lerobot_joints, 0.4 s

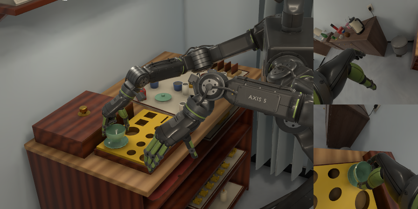R joints 65 2 -64 59 40 -62 25, 626 64 893, 2 -1 -100, 88 47 2, 48, tips 15 5 125, 15 91 127, 6 45 63, -10 43 56, -22 42 51. L joints 60 113 -47 123 84 -67 41, 341 490 1097, 0 0 -100, -92 -38 0, 96, tips 15 12 123, 21 -106 124, 4 -106 125, -13 -107 122, -28 -104 102. Torso joints 424. Base. Camera 185 1368 1750, 18 -86 -49, -98 -18 -6
{"right_j1.pos": 65.5, "right_j2.pos": 1.8, "right_j3.pos": -64.2, "right_j4.pos": 59.1, "right_j5.pos": 40.4, "right_j6.pos": -61.8, "right_j7.pos": 24.7, "right_grip.pos": 50, "right_thumb_x.pos": 15.2, "right_thumb_y.pos": 4.6, "right_thumb_z.pos": 125.1, "right_index_x.pos": 15.3, "right_index_y.pos": 90.7, "right_index_z.pos": 127.5, "right_middle_x.pos": 6.4, "right_middle_y.pos": 45.3, "right_middle_z.pos": 62.9, "right_ring_x.pos": -10.0, "right_ring_y.pos": 42.5, "right_ring_z.pos": 55.9, "right_little_x.pos": -22.0, "right_little_y.pos": 42.1, "right_little_z.pos": 50.8, "left_j1.pos": 60.3, "left_j2.pos": 112.8, "left_j3.pos": -47.1, "left_j4.pos": 122.5, "left_j5.pos": 84.1, "left_j6.pos": -67.4, "left_j7.pos": 41.0, "left_grip.pos": 100, "left_thumb_x.pos": 15.0, "left_thumb_y.pos": 12.0, "left_thumb_z.pos": 123.1, "left_index_x.pos": 21.1, "left_index_y.pos": -105.7, "left_index_z.pos": 124.2, "left_middle_x.pos": 4.0, "left_middle_y.pos": -106.2, "left_middle_z.pos": 125.3, "left_ring_x.pos": -12.5, "left_ring_y.pos": -106.9, "left_ring_z.pos": 121.5, "left_little_x.pos": -28.1, "left_little_y.pos": -104.4, "left_little_z.pos": 102.2, "t1.pos": 423.9, "forward.pos": 0.0, "left.pos": 0.0, "turn_left.pos": 0.0}

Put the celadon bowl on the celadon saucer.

{"right_j1.pos": 64.1, "right_j2.pos": 2.1, "right_j3.pos": -64.5, "right_j4.pos": 59.1, "right_j5.pos": 39.3, "right_j6.pos": -60.1, "right_j7.pos": 24.9, "right_grip.pos": 34, "right_thumb_x.pos": 15.5, "right_thumb_y.pos": 21.2, "right_thumb_z.pos": 125.1, "right_index_x.pos": 16.3, "right_index_y.pos": 75.5, "right_index_z.pos": 128.4, "right_middle_x.pos": 6.4, "right_middle_y.pos": 44.5, "right_middle_z.pos": 62.6, "right_ring_x.pos": -10.5, "right_ring_y.pos": 42.0, "right_ring_z.pos": 56.6, "right_little_x.pos": -21.5, "right_little_y.pos": 41.7, "right_little_z.pos": 51.1, "left_j1.pos": 60.3, "left_j2.pos": 112.8, "left_j3.pos": -47.1, "left_j4.pos": 122.5, "left_j5.pos": 84.1, "left_j6.pos": -67.4, "left_j7.pos": 41.0, "left_grip.pos": 100, "left_thumb_x.pos": 15.0, "left_thumb_y.pos": 12.0, "left_thumb_z.pos": 123.1, "left_index_x.pos": 21.1, "left_index_y.pos": -105.6, "left_index_z.pos": 124.2, "left_middle_x.pos": 3.9, "left_middle_y.pos": -106.2, "left_middle_z.pos": 125.3, "left_ring_x.pos": -12.6, "left_ring_y.pos": -106.9, "left_ring_z.pos": 121.5, "left_little_x.pos": -28.2, "left_little_y.pos": -104.4, "left_little_z.pos": 102.2, "t1.pos": 423.9, "forward.pos": 0.0, "left.pos": -0.1, "turn_left.pos": 0.0}
